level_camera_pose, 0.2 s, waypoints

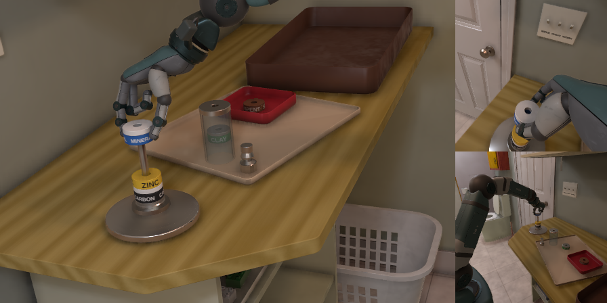R -179 404 986, -22 88 -43, -89 0 46, 25, tips 15 19 124, 15 73 125, 7 45 62. Base. Camera 565, -4 42 91, 100 10 0
R455601496478588457411500546025t500500500i500500500m500500500 B500500500

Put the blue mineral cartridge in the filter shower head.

R455604497478588457411500546010t501516497i502485496m500499501
